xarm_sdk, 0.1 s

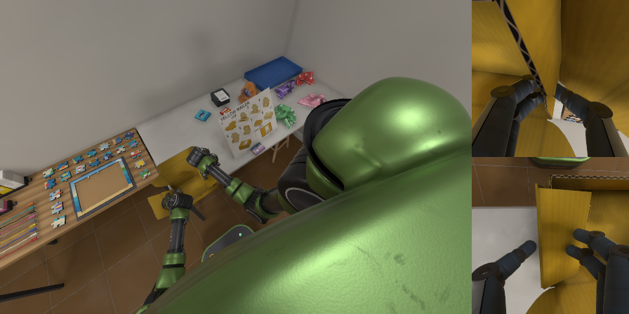R 484 -153 78, 0 14 -99, -10 99 14, 43, tips 0 -27 145, 12 38 147, -12 28 147. L 509 70 46, 58 -18 -79, 14 98 -13, 0, tips 0 7 143, 12 -8 146, -12 -5 147. Base. Camera 85 -40 925, 41 -30 -86, -59 -80 0
right.set_servo_cartesian([484.4, -153.4, 77.9, 172.2, 0.6, -174.0])
right.set_gripper_position(289)
right.move_thumb(0.0, -27.3, 145.2)
right.move_index(11.5, 37.6, 146.6)
right.move_middle(-11.5, 27.7, 146.8)
left.set_servo_cartesian([509.0, 69.9, 45.5, -171.0, 36.5, 177.3])
left.set_gripper_position(0)
left.move_thumb(0.0, 6.8, 143.1)
left.move_index(11.5, -8.2, 146.5)
left.move_middle(-11.5, -5.4, 146.6)
base.move(0.0, 0.0, 0.0)

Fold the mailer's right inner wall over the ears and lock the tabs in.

right.set_servo_cartesian([484.5, -156.9, 92.5, 167.7, 0.9, -182.8])
right.set_gripper_position(253)
right.move_thumb(0.0, -27.2, 145.2)
right.move_index(11.5, 28.9, 146.6)
right.move_middle(-11.5, 25.5, 146.3)
left.set_servo_cartesian([509.3, 70.2, 40.4, -171.2, 35.7, 177.1])
left.move_thumb(0.0, -11.4, 133.8)
left.move_index(11.5, 10.6, 137.3)
left.move_middle(-11.5, 12.9, 137.8)
base.move(0.0, 0.1, 0.0)
